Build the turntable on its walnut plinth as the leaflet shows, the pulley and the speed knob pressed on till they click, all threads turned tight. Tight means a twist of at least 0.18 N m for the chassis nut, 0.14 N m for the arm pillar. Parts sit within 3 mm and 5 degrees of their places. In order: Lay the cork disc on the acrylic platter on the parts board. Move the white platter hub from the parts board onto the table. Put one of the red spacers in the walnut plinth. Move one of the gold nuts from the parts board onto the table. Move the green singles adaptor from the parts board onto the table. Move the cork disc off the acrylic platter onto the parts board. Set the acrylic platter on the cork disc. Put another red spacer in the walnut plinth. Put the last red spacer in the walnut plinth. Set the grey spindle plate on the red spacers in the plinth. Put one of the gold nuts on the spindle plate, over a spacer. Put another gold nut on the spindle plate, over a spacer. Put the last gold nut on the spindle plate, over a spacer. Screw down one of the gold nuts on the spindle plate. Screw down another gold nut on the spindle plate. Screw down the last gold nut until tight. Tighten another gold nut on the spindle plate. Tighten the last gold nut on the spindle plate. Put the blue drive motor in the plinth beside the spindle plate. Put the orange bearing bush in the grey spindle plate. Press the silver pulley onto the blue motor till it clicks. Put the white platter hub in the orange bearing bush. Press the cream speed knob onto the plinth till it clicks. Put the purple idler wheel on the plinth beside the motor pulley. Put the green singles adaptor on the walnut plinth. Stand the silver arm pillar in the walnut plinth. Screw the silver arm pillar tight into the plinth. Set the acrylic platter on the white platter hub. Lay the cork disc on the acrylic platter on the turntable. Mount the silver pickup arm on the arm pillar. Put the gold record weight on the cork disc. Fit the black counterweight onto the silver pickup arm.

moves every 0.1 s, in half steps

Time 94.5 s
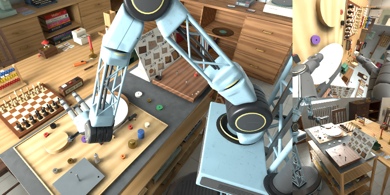C542 R422680412451555567454418533099t500433676i530625657m500556678r470624657e498538389

R488498504501450492500t500509500m500489499
R487498506503450490500t500509500m500489494
R485498507503452490500t500509500m500488489
R483498508500452490500t500509500m500489485
R483498508500452490500t500509500m500490488
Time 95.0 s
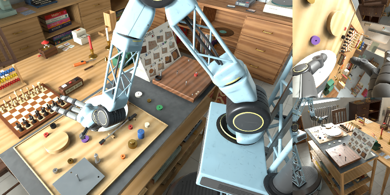C542 R418680413433559545438422509071t500444676i530625657m500538667r470624657e506532397

R480498510500450490500t500509497m500491493e535488564
R476498509499450488500t500510492m500491497e536492571
R470498511496452485500t500511487m500497499e536496571
R463498511494456482500t500511485m500496500e533500568
R453496511489466476500t500510489m500498500e525504557
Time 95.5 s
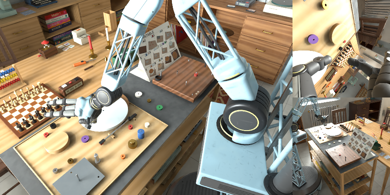C542 R410680414430570512429432480042t500462662i530625657m500527660r470624657e514531412

R449496512482478471500t500509494
R446494512478484469500t500507498
R445496510477486467500t500496504m500498499
R441498513480486465500t500498503i500496504m500491497r500497503
R436506509490478465500t500504500i500500501m500500501r500501500
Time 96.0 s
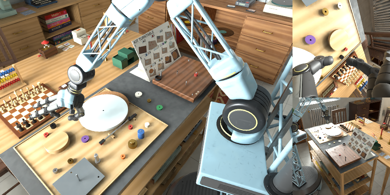C542 R398680416451587491416450479034t500466660i530624657m500524659r470624658e510536419

R431514509502472468500t500506498m500502501
R427524507512466470500i500501499
R425530505516464472500i500501499
R427534504517466474500m500501500
R432536508519468475500i500502498r500502498
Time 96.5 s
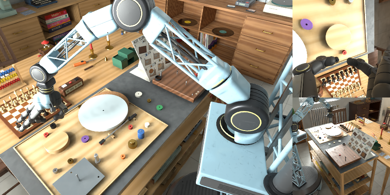C542 R378688418483598490417480447031t500471658i530623659m500526660r470623659e489556414

R438542505518470478500e422596449
R442548505516472482500e422600437
R453552499512478486500e437594445
R472554499508486491500
R486558501506492495500i500503497r500503497
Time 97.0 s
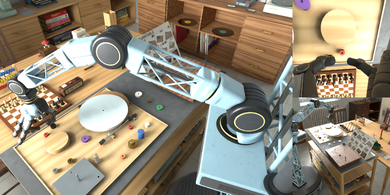C542 R366701419499600498428498430031t500472658i530623659m500526660r470623659e471581403

R488558501505494496500
R492546499503496498500
R496522501
hold
R500498500
